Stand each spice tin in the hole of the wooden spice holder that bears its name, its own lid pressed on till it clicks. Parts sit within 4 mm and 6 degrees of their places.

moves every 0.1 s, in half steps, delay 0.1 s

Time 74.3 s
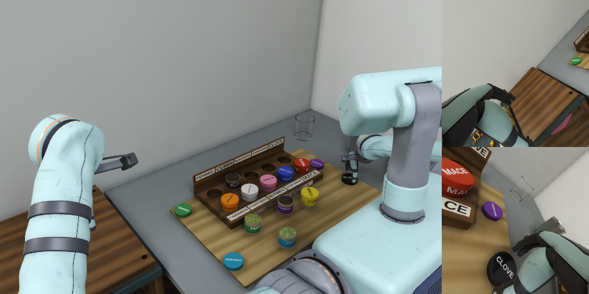C531 R608687516500600500507500600063t513501604i518577605m504577605e671634455 L435601374500600500559500419080t513510603i518411604m503410605e457600295

hold
hold
hold
R502510498t500505500i500494500m500495500
R504522500
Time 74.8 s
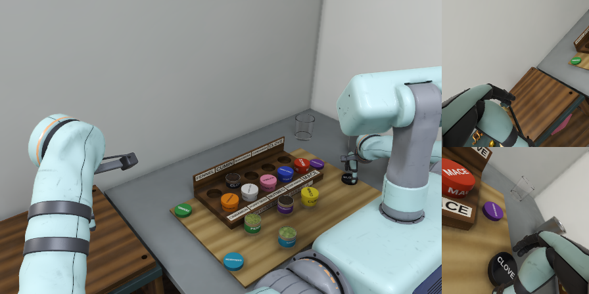C531 R607688516500600500507500600063t513501604i518576605m504577605e671635455 L435601374500600500559500419080t513510603i518411604m503410605e457600295

R502518500t500505500i500494500m500495500
R502510498t500505500i500496500m500495500
R502504498t500503500m500499500
Rt501515499i499490500m500496500
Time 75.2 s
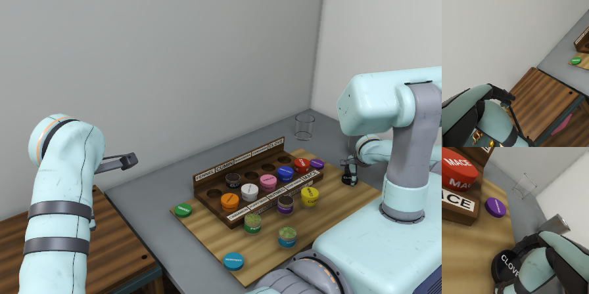C531 R608691516500600500507500600052t513506604i518571605m504571605e670637454 L435601374500600500559500419080t513510603i518411604m503410605e457600295

Rt502527496i499483498m500493499
Rt502528495i499482497
R500496500i499481497m500493499
R498478498t503530493i499478496m500491498
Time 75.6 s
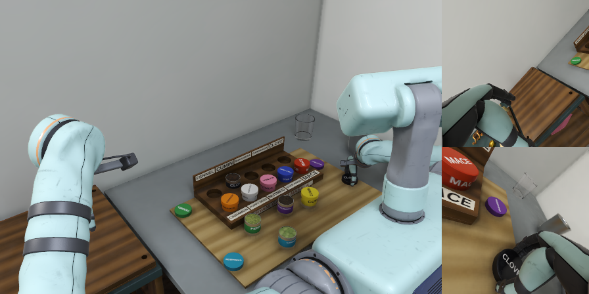C531 R608692516500600500507500600047t512510604i518569605m504569605e670637455 L435601374500600500559500419080t513510603i518411604m503410605e457600295

R490456497t503531493
R466438494t503534490i500474494m500487497
R442430492
R420440490
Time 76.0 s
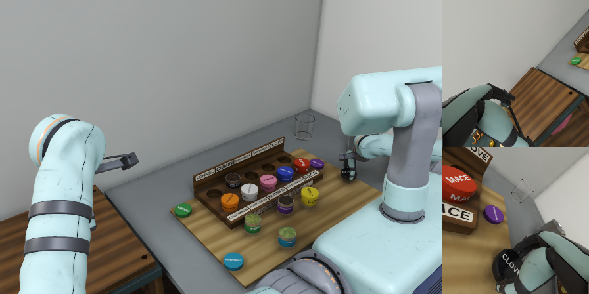C531 R602682515500600500507500600046t512510605i518569605m503568605e667633459 L435601374500600500559500419080t513510603i518411604m503410605e457600295

R408456490
R403472487
R399484487
R397492487
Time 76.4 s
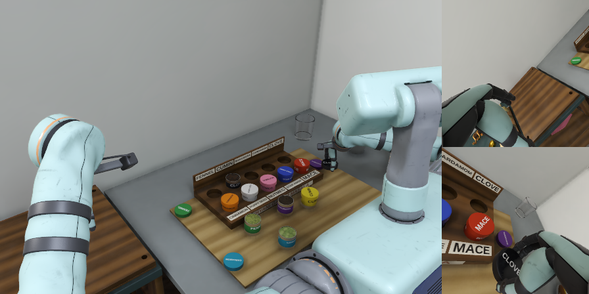C531 R585674513500600500507500600045t512510604i520569605m503568605e655637468 L435601374500600500559500419080t513510603i518411604m503410605e457600295

R399496487
R399496487
R399496487
R399498485
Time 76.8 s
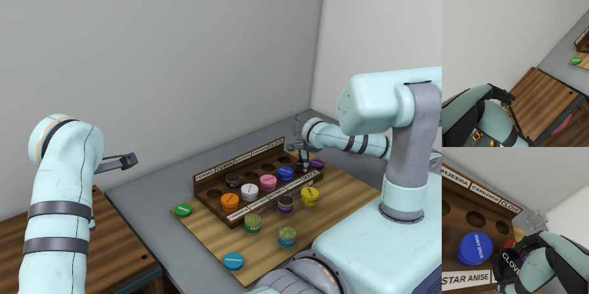C531 R559673511501600500507500600045t512510604i520569605m503568605e627644477 L435601374500600500559500419080t513510603i518411604m503410605e457600295

R399498487
R399496487
R401496487t505534491i497474494m501489498
R401496487
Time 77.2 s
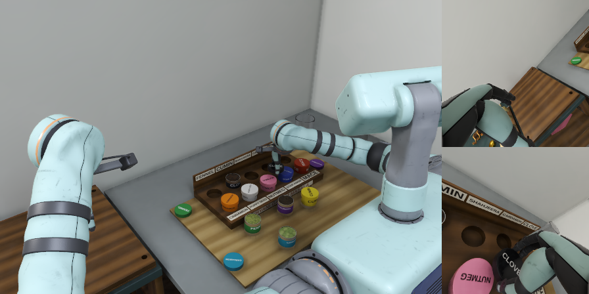C531 R535673508501600500507500600045t512510604i520569605m503568605e604645477 L435601374500600500559500419080t513510603i518411604m503410605e457600295

R401498487
R405498487
R412500490
R434504493
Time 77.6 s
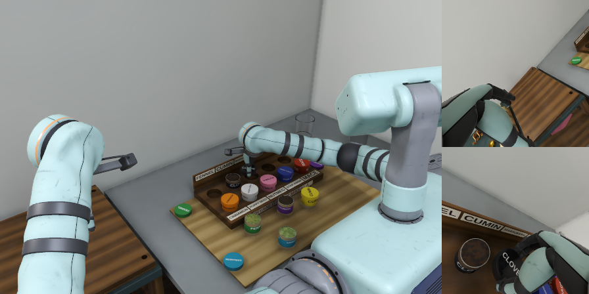C531 R513673505501600500507500600046t514510604i518569605m503567605e583642472 L435601373500600500559500419080t513510603i518411604m503410605e457600295

R460506495
R484504499
R498500500
Rt501535490m501490498
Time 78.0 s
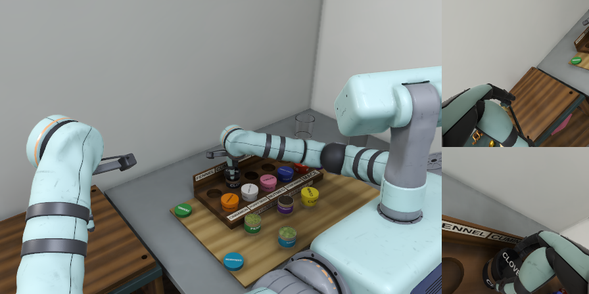C531 R505675505501600500507500600046t514510604i518569605m503567605e577640470 L435601373500600500559500419080t513510603i518411604m503410605e457600295

hold
hold
hold
R504496500
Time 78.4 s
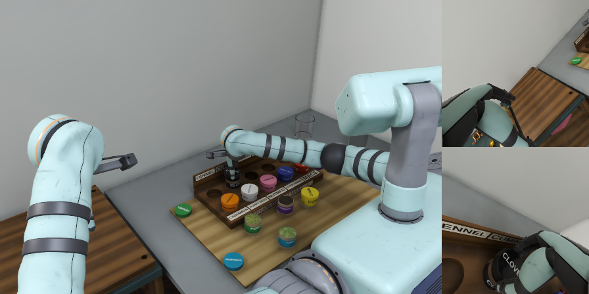C531 R505675505500600500507500600046t512510604i518569605m503567605e577640470 L435601373500600500559500419080t513510603i518411604m503410605e457600295

R506496500
hold
hold
hold
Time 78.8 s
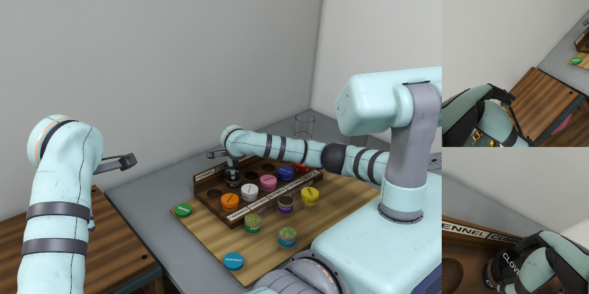C531 R505675505500600500507500600046t512510604i518569605m503567605e578640470 L435601373500600500559500419080t513510603i518411604m503410605e457600295

R504506498
R504516496
R504520498
R504520500
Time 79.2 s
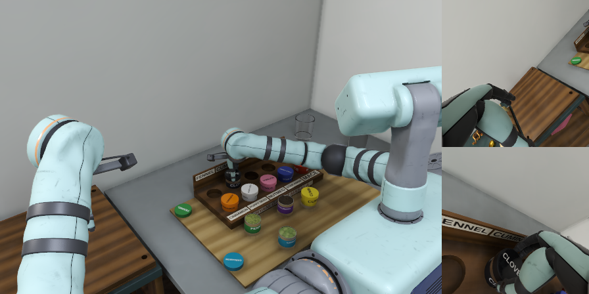C531 R505678505500600500507500600046t512510604i518569605m503567605e578642470 L435601373500600500559500419080t513510603i518411604m503410605e457600295

R502520498
R502524496
R502530498
R502536498i499475495
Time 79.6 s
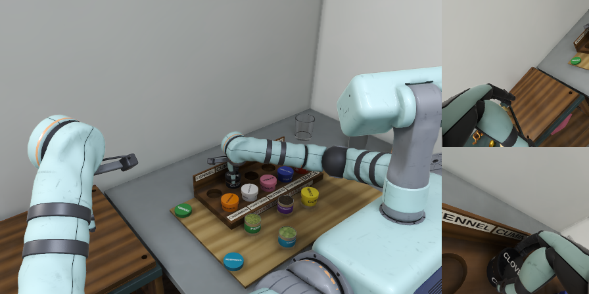C531 R505680505500600502507498600046t512510604i518569605m503568604e578643469 L435601373500600500559500419080t513510603i518411604m503410605e457600295

R502534498496500500500
hold
R502522500
hold
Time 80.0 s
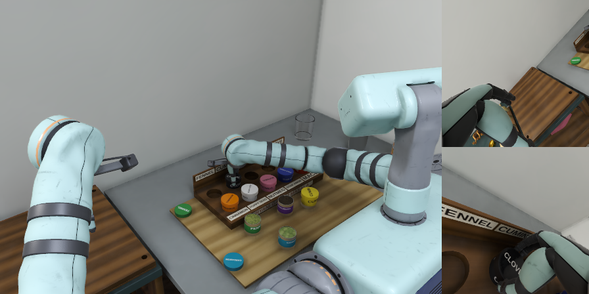C531 R505682505500600502507498600046t511511604i517569605m503568604e578643469 L435601373500600500559500419080t513510603i518411604m503410605e457599295

R502518500
R502500500
R502474500498502500500
R506436502
R516406507500502500500
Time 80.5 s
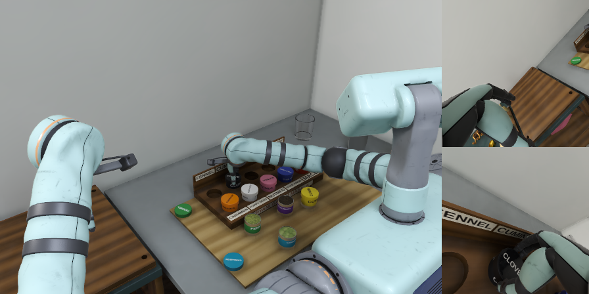C531 R505678505500600500508500600046t511511604i518569605m503568605e578642470 L435602374500600500559500419080t513510603i518411604m503410605e457600295

R546428525500504500500e526472524
R575462547500504500500
R588486562500504500500
R590496566498504500500
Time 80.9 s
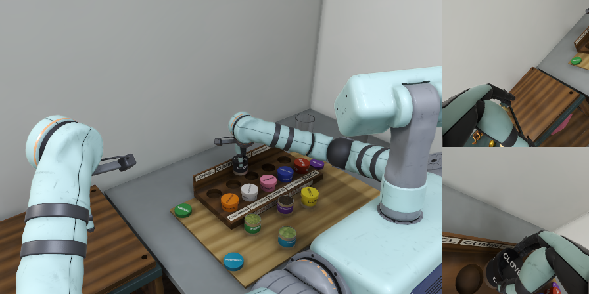C531 R514666511500600501510499600046t511511604i518569605m503568605e584638474 L435601373500600500559500419080t513510603i518411604m503410605e457600295

R590498566498504500500
R588498564500504500500
R590498562502504500500
R588500560502504500500
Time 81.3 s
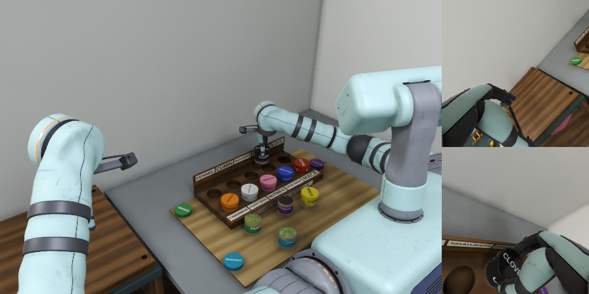C531 R533666526500600500513500599046t511511604i518569605m503568605e600638479 L435601374500600500559500419080t513510603i518411604m503410605e457600295

R584512558500506500500
R575528553
R548534535
R523534516502502498500
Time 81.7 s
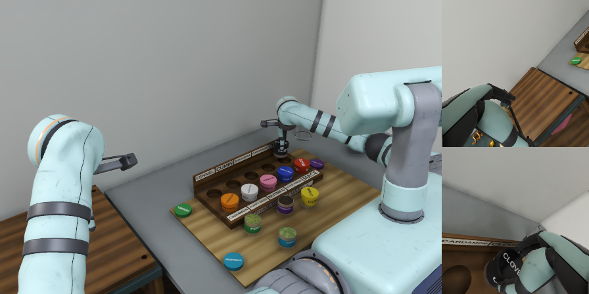C531 R552670540500600500516500599046t511511604i518569605m503568605e614639480 L435601373500600500559500419080t513510603i518411604m503410605e457600295

R510520505
hold
hold
R502498498500500502500
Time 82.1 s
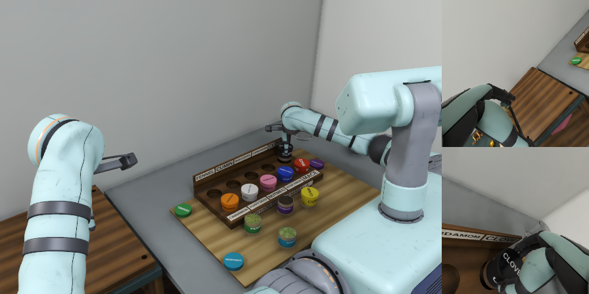C531 R554674541500600501517499599046t511511604i518569605m503568605e614640479 L435601374500600500559500419080t513510603i518411604m503410605e457600295

R502498498
R502498498
R502504498
R502510500498500500500
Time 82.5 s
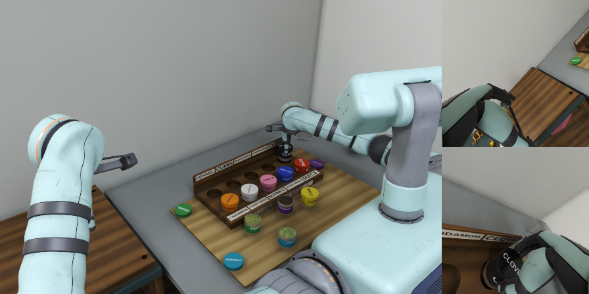C531 R554674541500600501517500599046t511511604i518569605m503568605e615640479 L435601374500600500559500419080t513510603i518411604m503410605e457600295

R502514500
R500514498
R502510498
Re502496502
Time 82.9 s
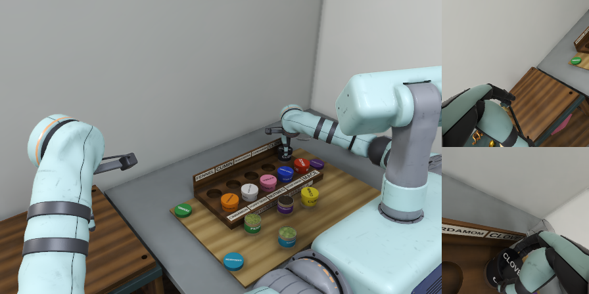C531 R554678541500600500517500599046t511511604i518569605m503568605e614642479 L435601374500600500559500419080t513510603i518411604m503410605e457600295

hold
hold
hold
R502496498
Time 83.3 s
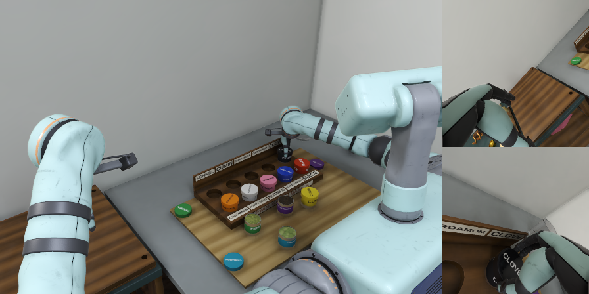C531 R554678541500600500517500599046t511511604i518569605m503568605e615641479 L435601374500600500559500419080t513510603i518411604m503410605e457600295

R502502498
R502512498
R502516498t502518498i500487499m500494499
Rt500499500i500499500m500499500
Ri500501500m500501500
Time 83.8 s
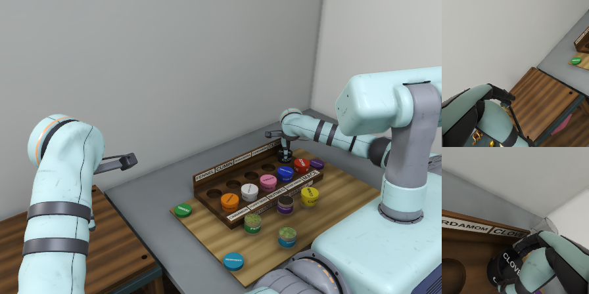C531 R554681541500600500517500599046t511510604i518569605m503568605e615642479 L435601374500600500559500419080t513510603i518411604m503410605e457600295

Rt500499500i499502500m500502500
R500496500t500499500i499502500m500503500
R502494500t500499500i500503500m500503500
R506486498t501492499i500508500m500508500
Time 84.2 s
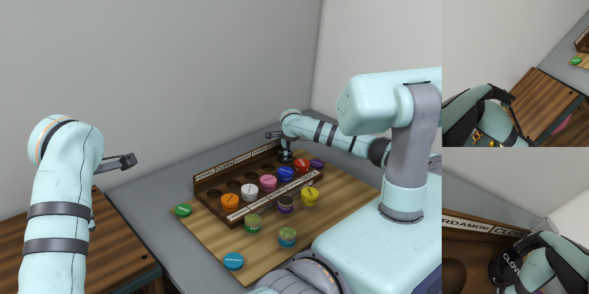C531 R554681541500600500517500599051t511507604i518572605m503570605e614642479 L435601373500600500559500419080t513510603i518411604m503410605e457600295

R512472497500498500500t501493500m501507500
R534462496500496502500t501495500i500503500m501504500
R566458497500494502500t501499500i500499500
R591474494500492500500t501501500
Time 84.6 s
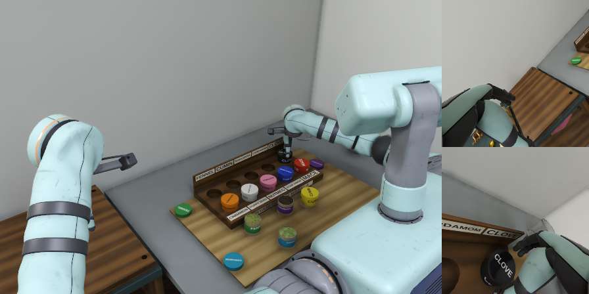C531 R559675541499600500515500599065t512501604i518578605m504577605e623640479 L435601374500600500559500419080t513510603i518411604m503410605e457600295

R599502495500494500500
R591530494500494500500
R575552495500494500500
R552556498498494500500
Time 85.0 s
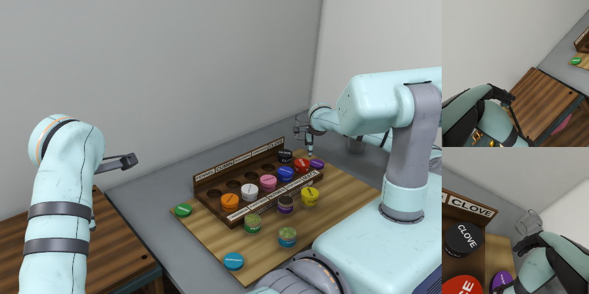C531 R579678540499600500509500600063t513501604i518577605m504577605e641640474 L435601373500600500559500419080t513510603i518411604m503410605e457600295

R526546498
R510530499500498500500
R502512498
hold
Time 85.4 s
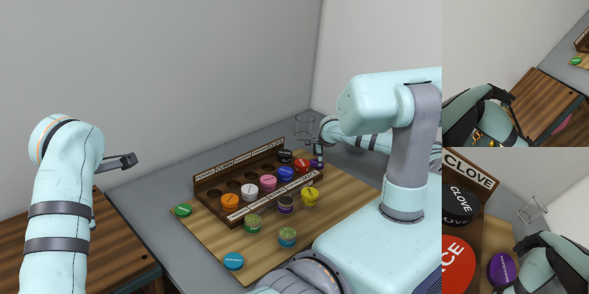C531 R584687540499600499506501600063t513501604i518577605m504577605e644642472 L435601374500600500559500419080t513510603i518411604m503410605e457600295

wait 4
R500496498
hold
hold
hold
R502510500500500498500t500507500i500496500m500495500
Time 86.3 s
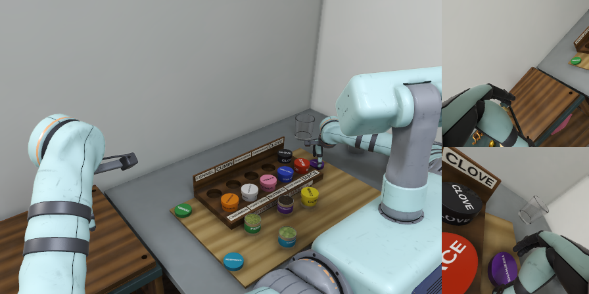C531 R584687540499600500507501600063t513501604i518577605m504577605e644642472 L435601374500600500559500419080t513510603i518411604m503410605e457600295

R502522502
R502520500i500496500m500495500
R502512498502500500500t500504500i500496500m500495500
R502504498i500496500
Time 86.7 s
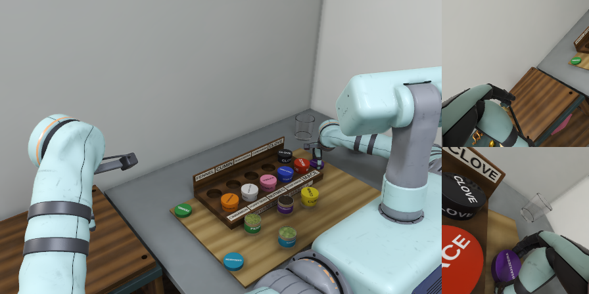C531 R584691540500600500507500600053t513507604i518573605m504572605e643644472 L435601374500600500559500419080t513510603i518411604m503410605e457600295

Rt500511500i500494500
Rt501522497i500488499m500494499
Rt502527495i500485498m500492498
R500496498500498500500t502526494i499483498m500491498
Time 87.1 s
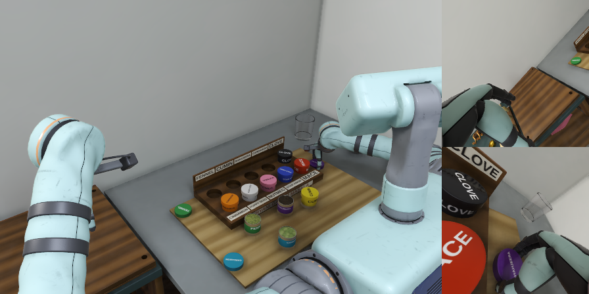C531 R584692540500600500507500600048t512510604i518571605m504571605e643644472 L435601373500600500559500419080t513510603i518411604m503410605e457600295

R500478498500494500500t503530492i499480497m500489498
R500454498500486500500t503531492i499479497
R495430488500478500500
R486416473500470500500
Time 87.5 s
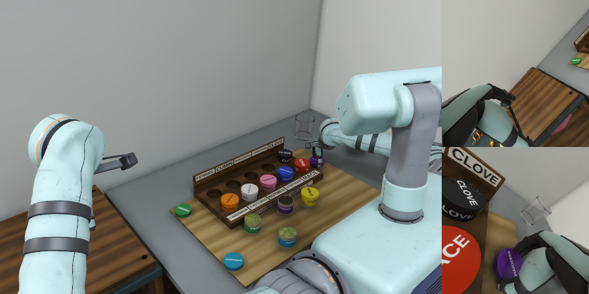C531 R584687540500600500501500600046t513512604i518571605m503570605e645642472 L435601374500600500559500419080t513510603i518411604m503410605e457600295

R472434448500468500500
R457462425498466500500
R450482414498466500500
R446494410498466500500
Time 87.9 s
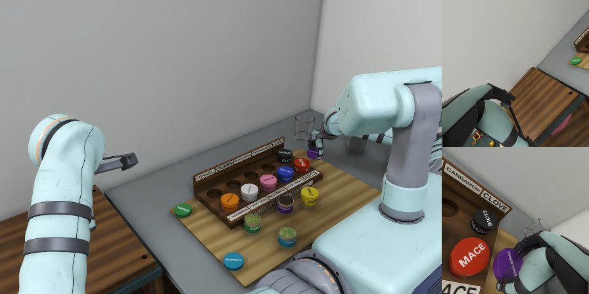C531 R576674527501600501474500597046t513512604i518571605m503570605e650635472 L435601373500600500559500419080t513510603i518411604m503410605e457600295

R446500408498466500500
R446498408498466502500
R446498408498466502500
R446498408500466500500
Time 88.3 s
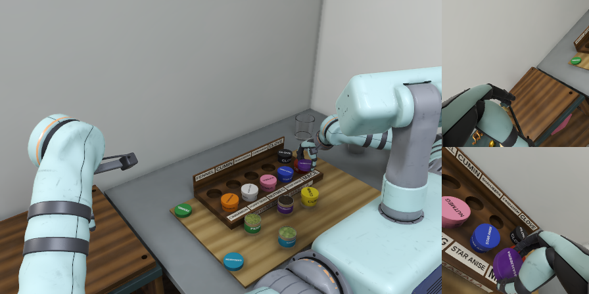C531 R564673507500600501451500587046t513512604i518571605m503570605e648637472 L435601374500600500559500419080t513510603i518411604m503410605e457600295

R446498408500466500500
R448500410498466500500
R448502414498468502500
R453504421498470502500
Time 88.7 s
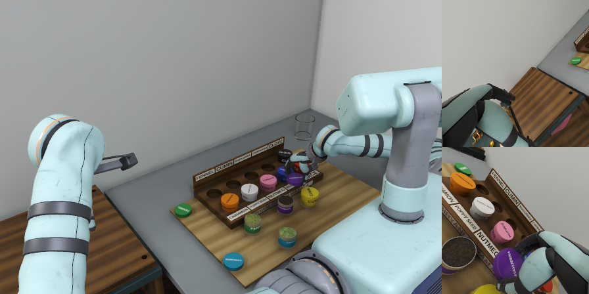C531 R552674488501600501430500572046t513512604i518571605m503570605e641642474 L435601374500600500559500419080t513510603i518411604m503410605e457600295

R466510442498476500500
R481516463498484500500
R493510481
hold
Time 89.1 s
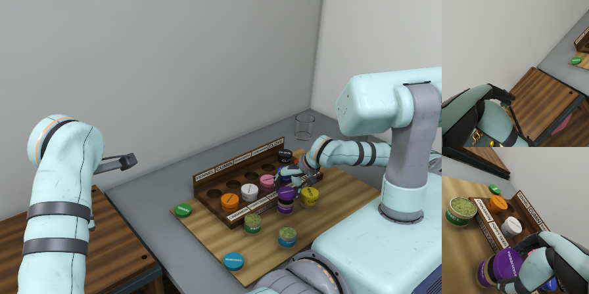C531 R545676477501600500420500560046t513512604i518571605m503570605e637645474 L435601373500600500559500419080t513510603i518411604m503410605e457600295

hold
hold
hold
R502506500
R504514502
